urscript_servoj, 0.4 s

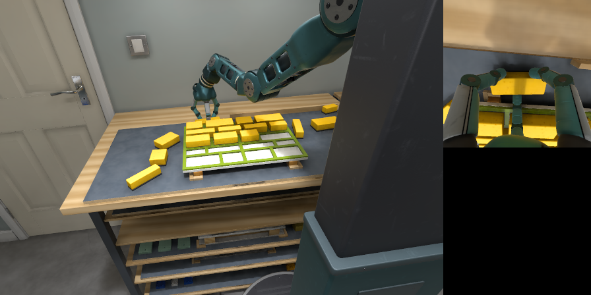R joints -21 45 53 28 -69 133, 605 254 926, 0 0 -100, -44 -90 0, 52, tips 0 -32 154, 29 17 153, -34 19 154. Torso joints 738. Base. Camera -350 282 1404, 83 -7 -55, -12 -99 -5
servoj([-0.3674, 0.7796, 0.9316, 0.4897, -1.2044, 2.3294])
rq_move(164)
set_thumb([0.000, -0.032, 0.154])
set_index([0.029, 0.017, 0.153])
set_middle([-0.034, 0.019, 0.154])
set_torso([0.738])
set_base([0.000, 0.000, 0.0000])

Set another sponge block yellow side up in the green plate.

servoj([-0.3627, 0.7605, 1.0370, 0.4781, -1.2822, 2.3669])
rq_move(191)
set_thumb([0.000, -0.030, 0.151])
set_index([0.025, 0.015, 0.150])
set_middle([-0.025, 0.014, 0.150])
set_base([0.000, 0.000, -0.0004])
